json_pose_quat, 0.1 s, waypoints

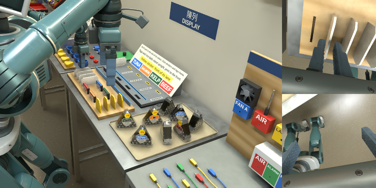R 324 -331 412, 0 0 -100, 0 -100 0, 110. L 300 432 86, 0 0 -100, 27 -96 0, 16. Base. Camera 229 -979 725, 24 83 -50, 97 -25 7
{"right": {"position": [0.324, -0.331, 0.412], "rotation": [0.000, -1.000, 0.000, 0.000], "gripper": 0.110}, "left": {"position": [0.300, 0.432, 0.086], "rotation": [0.001, 0.991, 0.134, 0.001], "gripper": 0.016}, "base": [0.000, 0.000, 0.000]}

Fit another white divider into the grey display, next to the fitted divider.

{"left": {"position": [0.300, 0.432, 0.078], "rotation": [-0.003, 0.991, 0.134, 0.001]}}
